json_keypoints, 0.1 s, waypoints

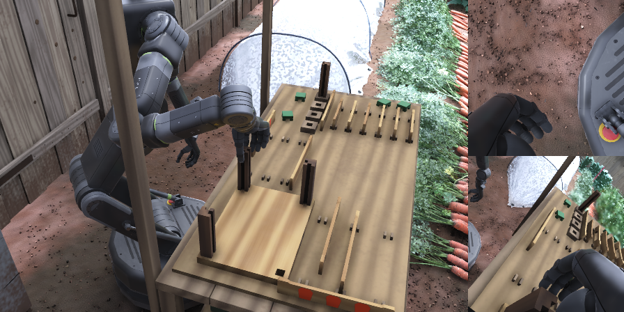R 90 -577 1011, 0 2 -100, 70 72 1, 36, tips 15 22 125, 21 72 126, 4 72 125, -12 73 122, -28 74 109. L 170 250 411, -65 5 -76, -76 8 65, 42, tips 15 -18 125, 21 -75 125, 4 -75 125, -12 -76 122, -27 -78 109. Base. Camera -329 -1444 1672, 34 75 -57, 91 -42 -1
{"right": {"points": [90.1, -578.8, 1130.7, 70.6, -596.5, 1010.4, 109.4, -556.7, 1011.1], "thumb": [14.5, 21.5, 124.6], "index": [21.1, 72.2, 125.6], "middle": [3.5, 72.0, 125.5], "ring": [-12.4, 72.7, 121.8], "little": [-27.5, 74.2, 109.4]}, "left": {"points": [247.6, 243.5, 502.8, 146.6, 252.3, 431.4, 193.4, 247.6, 391.4], "thumb": [15.1, -18.3, 124.5], "index": [21.0, -74.7, 125.2], "middle": [4.1, -75.3, 125.3], "ring": [-12.4, -75.9, 121.7], "little": [-27.3, -77.7, 109.0]}, "base": [0.0, 0.0, 0.000]}

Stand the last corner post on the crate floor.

{"right": {"points": [91.5, -578.0, 1160.0, 71.6, -595.8, 1039.7, 110.7, -555.6, 1040.4], "thumb": [14.7, 21.4, 124.6], "index": [21.1, 72.8, 125.6], "middle": [3.6, 71.9, 125.5], "ring": [-12.4, 73.0, 121.7], "little": [-27.4, 74.2, 109.3]}, "left": {"points": [248.1, 243.3, 502.2, 147.1, 252.8, 431.2, 193.4, 247.5, 391.1], "thumb": [14.7, -18.3, 124.0], "index": [20.9, -74.9, 125.2], "middle": [4.1, -75.2, 125.4], "ring": [-12.4, -75.7, 121.7], "little": [-27.0, -77.3, 108.9]}, "base": [-0.1, 0.3, 0.000]}
